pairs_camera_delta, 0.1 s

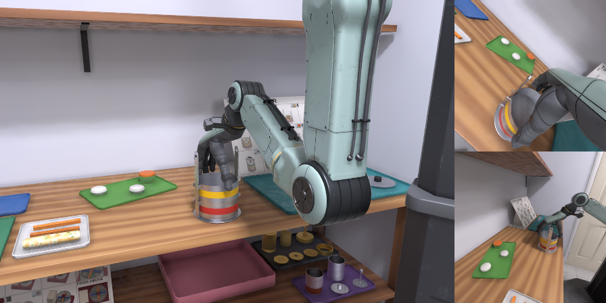R -36 70 983, 1 96 27, -53 -22 82, 115, tips 20 -15 147, 27 129 147, 5 129 148, -16 128 144. Base. Camera 433, 1 -97 -26

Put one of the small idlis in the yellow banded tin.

position x=+0 y=-16 z=-4 rotation rx=-0.1 ry=+0.0 rz=+0.0 thumb thumb_x=+0 thumb_y=+0 thumb_z=+0 index index_x=+0 index_y=-2 index_z=+1 middle middle_x=+0 middle_y=+0 middle_z=+0 ring ring_x=-1 ring_y=+0 ring_z=+0
